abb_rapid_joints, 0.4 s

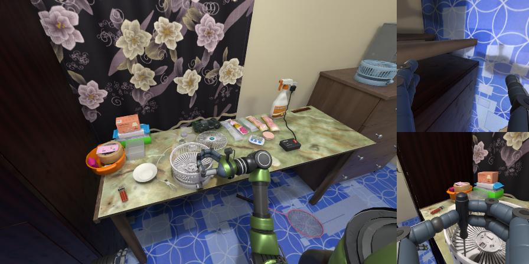R joints 21 12 112 105 -110 37, 549 -152 879, 59 81 0, 81 -59 0, 9, tips 0 -13 126, 12 14 131, -12 13 131. L joints -1 -15 105 0 -100 -1, 412 216 439, 50 -1 -87, -86 2 -50, 126, tips 0 75 145, 12 -74 147, -12 -74 147. Torso joints 335. Camera 115 -26 1354, 76 -23 -61, -29 -96 0
T_ROB_R: MoveAbsJ [21.3,12.4,111.7,104.8,-110.5,36.8], vmax, fine, tool0;
T_ROB_R: g_MoveTo 9.2;
T_ROB_R: Set_thumb [0.0,-12.8,126.0];
T_ROB_R: Set_index [11.5,14.0,131.1];
T_ROB_R: Set_middle [-11.5,13.1,131.0];
T_ROB_L: MoveAbsJ [-0.8,-15.2,105.3,-0.3,-100.0,-0.6], vmax, fine, tool0;
T_ROB_L: g_MoveTo 126.1;
T_ROB_L: Set_thumb [0.0,75.2,145.4];
T_ROB_L: Set_index [11.5,-74.1,146.5];
T_ROB_L: Set_middle [-11.5,-74.1,146.5];
Set_torso [334.5];

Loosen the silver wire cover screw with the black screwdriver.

T_ROB_R: MoveAbsJ [20.0,8.6,118.3,98.9,-101.4,38.0], vmax, fine, tool0;
T_ROB_R: g_MoveTo 0.0;
T_ROB_R: Set_thumb [0.0,-0.7,118.9];
T_ROB_R: Set_index [11.5,1.1,123.3];
T_ROB_R: Set_middle [-11.5,1.2,124.0];
T_ROB_L: MoveAbsJ [-0.8,-15.2,105.4,-0.3,-100.0,-0.6], vmax, fine, tool0;
